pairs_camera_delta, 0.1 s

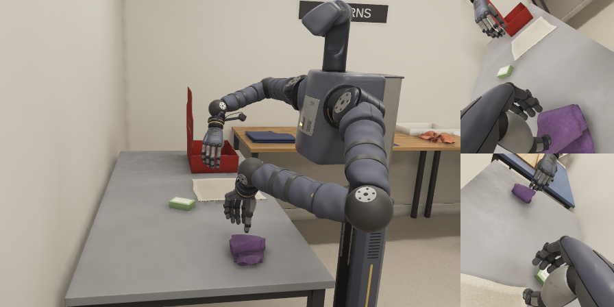R -51 38 1565, -3 97 25, -9 25 -96, 40, tips 15 19 124, 21 74 125, 4 75 126, -13 75 121, -28 76 110. L 41 203 1184, -3 96 28, 21 28 -93, 38, tips 15 -20 124, 21 -73 126, 4 -74 125, -13 -74 122, -28 -76 110. Base. Camera 586, 3 -97 -25

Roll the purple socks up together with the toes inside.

R: position x=+0 y=+0 z=+0 rotation rx=-0.1 ry=+0.0 rz=+0.0 grip=+1 thumb thumb_x=+0 thumb_y=+0 thumb_z=+0 index index_x=+0 index_y=+0 index_z=+0 middle middle_x=+0 middle_y=+0 middle_z=+0 ring ring_x=+0 ring_y=+0 ring_z=+0 little little_x=+0 little_y=+0 little_z=+0 | L: position x=-4 y=+0 z=+14 rotation rx=-6.3 ry=-0.4 rz=-1.2 grip=+1 thumb thumb_x=+0 thumb_y=+1 thumb_z=+0 index index_x=+0 index_y=-1 index_z=+0 middle middle_x=+0 middle_y=-1 middle_z=+0 ring ring_x=+0 ring_y=+0 ring_z=+0 little little_x=+0 little_y=+0 little_z=+0 | base forward=+0 left=+0 turn_left=+0.0
